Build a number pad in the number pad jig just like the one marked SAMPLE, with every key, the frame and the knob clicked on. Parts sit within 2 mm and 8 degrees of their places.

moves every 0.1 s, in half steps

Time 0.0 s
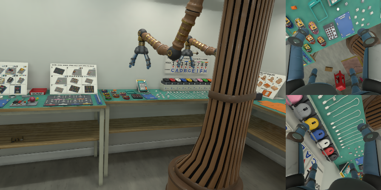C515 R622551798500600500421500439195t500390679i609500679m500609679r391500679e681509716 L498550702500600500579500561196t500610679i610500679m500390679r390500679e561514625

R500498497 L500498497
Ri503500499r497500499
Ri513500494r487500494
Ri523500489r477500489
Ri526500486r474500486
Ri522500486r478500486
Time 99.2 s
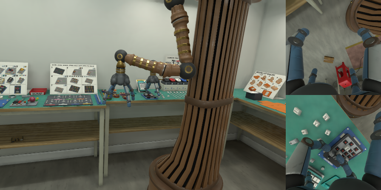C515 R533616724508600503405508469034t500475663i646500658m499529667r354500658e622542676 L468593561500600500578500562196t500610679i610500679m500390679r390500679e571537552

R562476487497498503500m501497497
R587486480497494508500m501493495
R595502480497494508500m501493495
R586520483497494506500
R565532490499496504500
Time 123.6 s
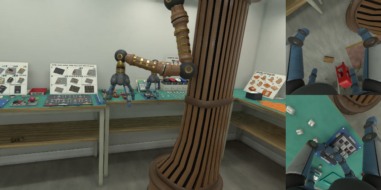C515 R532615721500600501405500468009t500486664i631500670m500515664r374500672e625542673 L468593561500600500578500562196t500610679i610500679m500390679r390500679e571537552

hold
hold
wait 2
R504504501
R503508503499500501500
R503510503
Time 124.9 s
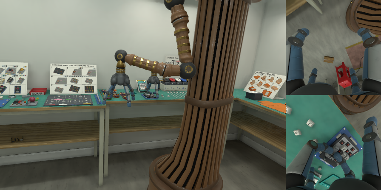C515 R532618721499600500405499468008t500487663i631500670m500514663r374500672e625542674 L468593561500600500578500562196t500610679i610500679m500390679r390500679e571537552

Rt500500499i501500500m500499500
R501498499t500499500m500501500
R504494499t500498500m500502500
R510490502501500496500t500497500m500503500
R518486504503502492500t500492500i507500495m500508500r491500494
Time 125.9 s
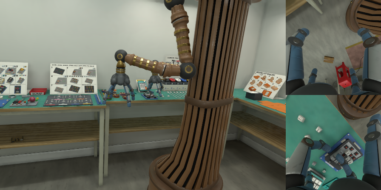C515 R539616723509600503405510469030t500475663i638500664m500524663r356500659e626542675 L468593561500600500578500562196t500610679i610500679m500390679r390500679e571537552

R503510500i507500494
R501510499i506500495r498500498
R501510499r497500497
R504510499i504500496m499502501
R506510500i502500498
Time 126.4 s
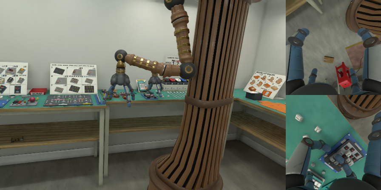C515 R538618723509600503406509469028t500475663i645500659m500522661r357500660e626542675 L468593560500600500578500562196t500610679i610500679m500390679r390500679e571537552

R506510500m499504503r496500496
Ri503500497m499504504
Rm499505505
Rm499506506
hold
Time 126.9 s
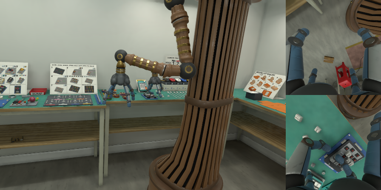C515 R538619723508600503405509469027t500475663i644500660m500522660r357500660e626542675 L468593561500600500578500562196t500610679i610500679m500390679r390500679e571537552

Rm500507507
Rm500508508
hold
R504506499m500509508
R503494497500500497500m499510508
R506482500m499510508
R520474514500508500500m500509506
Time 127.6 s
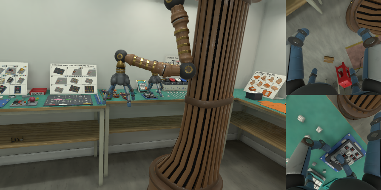C515 R539616723509600503405509469035t500475663i644500660m499530668r357500660e626542675 L468593561500600500578500562196t500610679i610500679m500390679r390500679e571537552

R539472534500518503500m500503501
R557480550500534506500m500496496
R566494559497550508500m500494495
R564512560498552510500m500494496
R557526553501546507500
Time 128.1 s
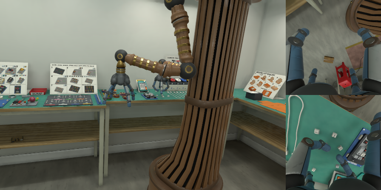C515 R553614736503600499400503503032t500475663i644500660m500527664r357500660e630543669 L468593561500600500578500562196t500610679i610500679m500390679r390500679e571537552

R541532536503528503500m500498499
R524532519501510501500
R513522507
hold
hold
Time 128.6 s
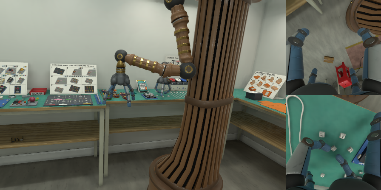C515 R559620742501600500401501516030t500475663i644500660m500525663r357500660e632544668 L468593561500600500578500562196t500610679i610500679m500390679r390500679e571537552

hold
hold
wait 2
R501512501
R501522501500498503500
R501520501
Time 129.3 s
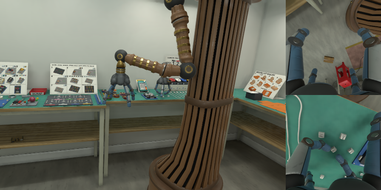C515 R559623742500600500401500516030t500475663i644500660m500525663r357500660e632544668 L468593561500600500578500562196t500610679i610500679m500390679r390500679e571537552

R503510500
R501504499
hold
hold
R501498501
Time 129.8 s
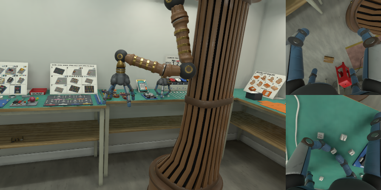C515 R559625742500600500401500515030t500475663i644500660m500525663r357500660e632544668 L468593561500600500578500562196t500610679i610500679m500390679r390500679e571537552

Rt500503499i502500498m500496499r497500497
Rt500505499m500494499
Rt500505500
Rt500505500m500495500r497500497
Rt500505500m500495500
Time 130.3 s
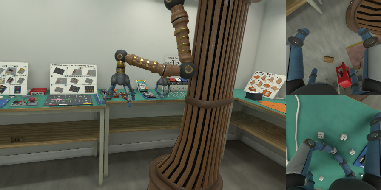C515 R559624742500600500401500515018t500481663i643500661m500519663r358500661e632544668 L468593561500600500578500562196t500610679i610500679m500390679r390500679e571537552

Rt500505500m500495500
Rt500505500m500495500
Rt500505500m500495500
Rt500505500m500495500
Rt500501499m500498498
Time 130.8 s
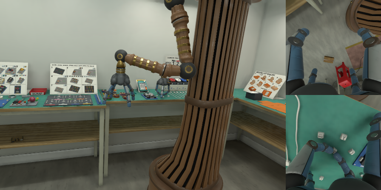C515 R559624742500600500401500515009t500486664i643500661m500514664r358500661e632544668 L468593561500600500578500562196t500610679i610500679m500390679r390500679e571537552

Rt500502497i500500499m500495496r499500499
Ri497500502m500495495r502500502
Rt500504497i496500503m500493496r504500503
Ri498500502r504500503
hold
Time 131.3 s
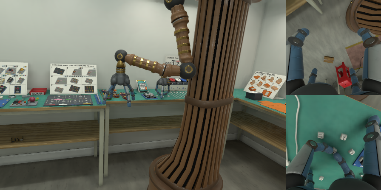C515 R559624742500600500401500515009t500486663i634500667m500514664r363500665e632544668 L468593561500600500578500562196t500610679i610500679m500390679r390500679e571537552

Ri501500499m500494496r505500503
hold
Rr505500503
Ri497500502r506500504
hold
R501490499i496500503r505500503
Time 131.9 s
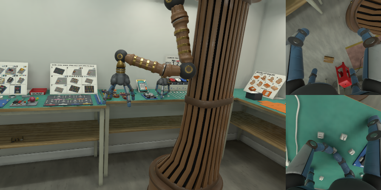C515 R559624742500600500401500515009t500486663i633500668m500514664r371500670e632544668 L468593561500600500578500562196t500610679i610500679m500390679r390500679e571537552

R500478497
R489464489500496500500
R475454477500490500500
R455458460501476499500i501500499
R437468444500464500500
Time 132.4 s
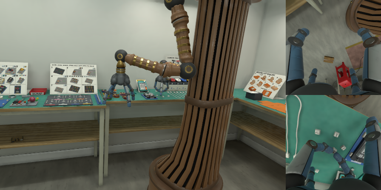C515 R553615737500600501400500506009t500486663i631500670m500514664r374500672e631544668 L468593561500600500578500562196t500610679i610500679m500390679r390500679e571537552

R426482435499456499500
R426494435499454499500i498500501
R433502440499462501500
R443506447499474501500
R457510461499486501500i497500502
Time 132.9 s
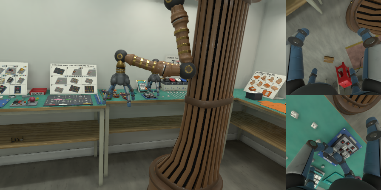C515 R533614720501600501405501470009t500486663i630500670m500514664r374500672e625542674 L468593561500600500578500562196t500610679i610500679m500390679r390500679e571537552

R472512474
R487506487
R499500496
hold
hold
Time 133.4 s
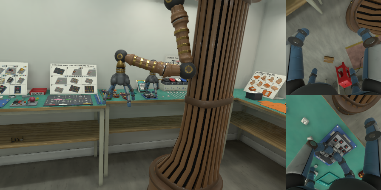C515 R529615717501600500405501468009t500486663i627500672m500514664r374500672e624542675 L468593561500600500578500562196t500610679i610500679m500390679r390500679e571537552

hold
hold
hold
R501504501
R499510501501502501500
R500510500
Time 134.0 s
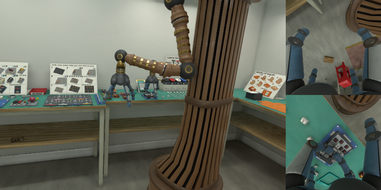C515 R528617717500600500405500469009t500486663i627500672m500514664r374500672e624542676 L468593561500600500578500562196t500610679i610500679m500390679r390500679e571537552

R503510500
R503508500
R503504500
hold
hold
R503500500
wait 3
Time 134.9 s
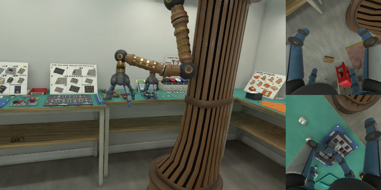C515 R528618717500600501405500469009t500486663i627500672m500514664r374500672e624542675 L468593561500600500578500562196t500610679i610500679m500390679r390500679e571537552

R503498500
hold
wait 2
R503500500t500503498m500495497
R501502499t500501499m500499499
R501500499t500499500m500501500
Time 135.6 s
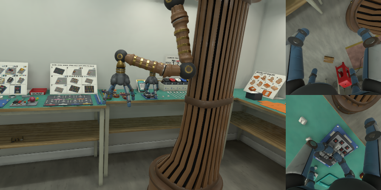C515 R528618717500600501405500469009t500486664i627500672m500514663r374500672e624542675 L468593561500600500578500562196t500610679i610500679m500390679r390500679e571537552

R503496500499500499500t500498500m500502500
R510490502500500497500t500497500m500503500
R518486504502500493500t500495500i506500496m500506500r493500496
R530490507503500489500t500491500i512500492m500510500r487500491
R534494509504500487500i514500490r485500489
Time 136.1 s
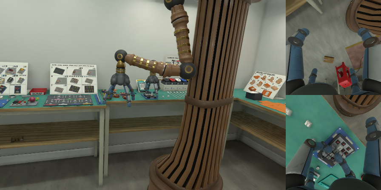C515 R532616718505600501405506469020t500480663i632500668m500520663r368500669e624542676 L468593561500600500578500562196t500610679i610500679m500390679r390500679e571537552

R523500506503500492500i512500491m500505500r488500491
R507506502r492500493
R501508499t500500499i505500496r495500496
R503510500i503500497
R503510500
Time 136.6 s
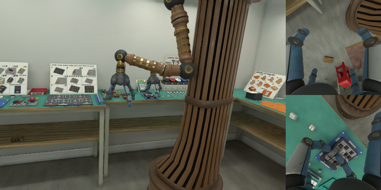C515 R535618719509600503405510469029t500475663i644500659m500524662r355500658e624542676 L468593561500600500578500562196t500610679i610500679m500390679r390500679e571537552

R503510500i502500498
R503512500i504500496m500502502
R506512500m500503503
R506510500m500504504r499500500
Rm500505505
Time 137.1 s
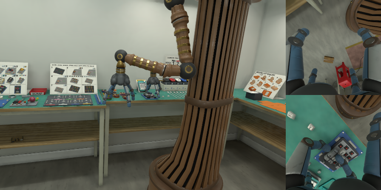C515 R534619719508600503405509469027t500475663i643500660m500522659r354500658e624542676 L468593560500600500578500562196t500610679i610500679m500390679r390500679e571537552

Ri503500497m500506506
Rm500506507
Rm500507507
Ri503500497m500508508
hold
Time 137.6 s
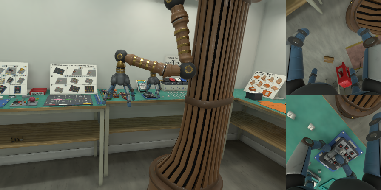C515 R534619719508600503405509469027t500475663i642500661m500522660r355500658e624542676 L468593561500600500578500562196t500610679i610500679m500390679r390500679e571537552

R506506500m499509509
R504496499i503500497
R508482500m499510509
R527476507500502500500i503500497
R551474515500504503500i503500497m500503501
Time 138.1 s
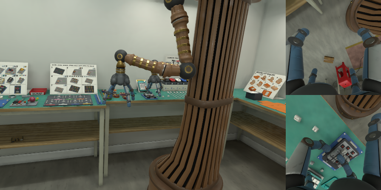C515 R538615720508600502405508470037t500475663i640500663m500531669r355500658e625542674 L468593561500600500578500562196t500610679i610500679m500390679r390500679e571537552

R573482524500508506500i503500497m500495495
R587494529497514508500i507500494m500494494
R583512528497514508500m500495495
R569528525500510506500i507500494
R546534516500506503500
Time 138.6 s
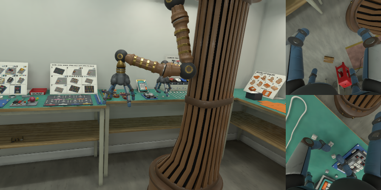C515 R558617727500600500402500479031t500475663i646500658m500526663r355500659e634544657 L468593560500600500578500562196t500610679i610500679m500390679r390500679e571537552

R525532509m500499500
R511520503
hold
hold
hold
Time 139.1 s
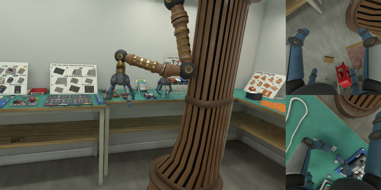C515 R560621728500600500402500480030t500475663i646500658m500525663r355500659e634544656 L468593561500600500578500562196t500610679i610500679m500390679r390500679e571537552

hold
hold
hold
R503510500500498500500
R503520500
R503518500
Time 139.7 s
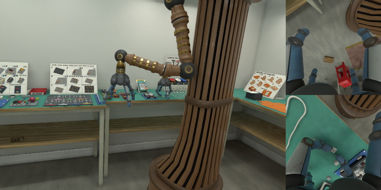C515 R560623728501600500402501479030t500475663i646500658m500525663r355500659e634544656 L468593561500600500578500562196t500610679i610500679m500390679r390500679e571537552

R501510501
hold
R501500499
hold
hold
R503500500t500502500m500497500
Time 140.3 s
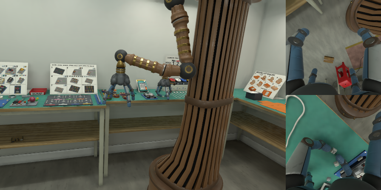C515 R560624728501600500402501479030t500475663i646500658m500525663r355500659e634544656 L468593561500600500578500562196t500610679i610500679m500390679r390500679e571537552

Rt500505500m500495500
Rm500495500
Rt500505500m500495500
Rt500505501m500495500
Rm500495500
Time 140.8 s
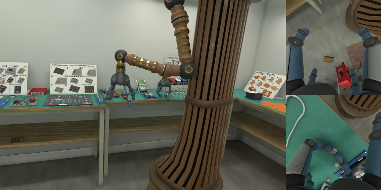C515 R560625728501600500402501479019t500481663i646500658m500519663r355500659e634544656 L468593561500600500578500562196t500610679i610500679m500390679r390500679e571537552

Rt500505500m500494500
Rt500506500m500494500
Rt500506499m500494499
Rt500501499m500498498
Rt500503496i497500502m500494495r502500501
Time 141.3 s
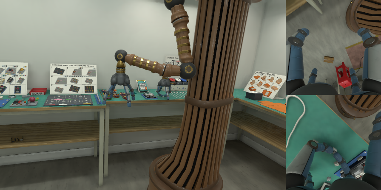C515 R560624728501600500402501479009t500486665i646500658m500515665r355500659e634544656 L468593561500600500578500562196t500610679i610500679m500390679r390500679e571537552

Ri494500505r505500504
Rt500503497i493500506r506500505
Ri492500506r504500503
Ri492500506
hold
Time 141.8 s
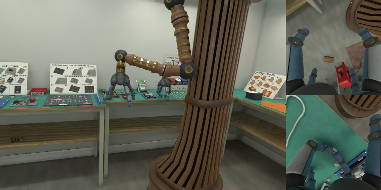C515 R560625728501600500402501479009t500486663i636500666m500514664r366500668e634544656 L468593561500600500578500562196t500610679i610500679m500390679r390500679e571537552

Ri493500504r498500499
hold
Ri494500503
R501498499
R503490500
